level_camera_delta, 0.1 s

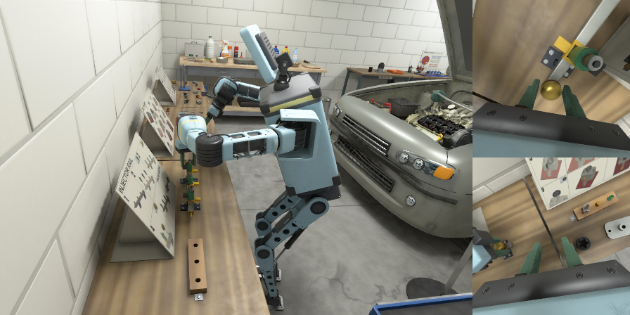R -120 533 1381, -50 87 3, 6 0 100, 40. L -168 656 1191, 0 100 1, -87 0 -49, 45. Base. Camera 729, 4 45 89, 100 -8 0

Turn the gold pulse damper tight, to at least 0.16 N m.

R500500500 L501501500500455499500
